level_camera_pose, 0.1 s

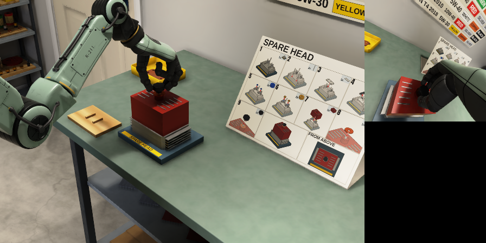R -69 596 1153, 0 100 -1, 93 0 36, 32, tips 19 31 148, 31 82 150, 8 82 150, -13 52 67. Base. Camera 785, 0 53 85, 100 0 0
R483649538500600499593500536032t500500500i500500500m500500500r500500500 B500500500

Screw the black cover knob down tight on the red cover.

R483649538500600500577500564042t500495500i500505500m500505500r500499506
